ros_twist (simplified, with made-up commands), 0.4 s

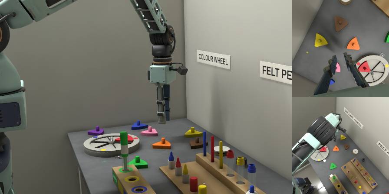R 551 225 886, -1 0 -100, -65 -76 1, 30. Base. Camera 119 -1057 1239, 27 94 -20, 96 -29 -5

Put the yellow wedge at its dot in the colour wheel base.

twist: {linear: {x: 0.208, y: 0.009, z: -0.014}, angular: {x: 0.01, y: -0.01, z: -0.65}}
gripper: {position: 0.030}
cmd_vel: {linear: {x: 0.000, y: 0.000}, angular: {z: 0.000}}
